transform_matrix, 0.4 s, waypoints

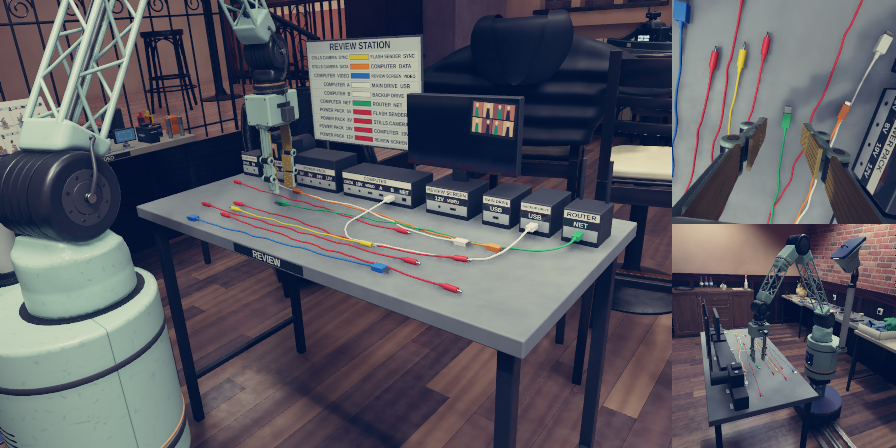R 656 191 71, 0 0 -100, 99 13 0, 55. Base. Camera -251 -874 466, 67 65 -36, 67 -74 -8
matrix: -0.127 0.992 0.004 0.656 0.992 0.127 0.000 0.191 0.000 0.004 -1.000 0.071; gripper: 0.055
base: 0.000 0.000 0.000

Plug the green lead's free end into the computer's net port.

matrix: -0.127 0.992 0.005 0.661 0.992 0.127 0.003 0.193 0.002 0.005 -1.000 0.027; gripper: 0.024
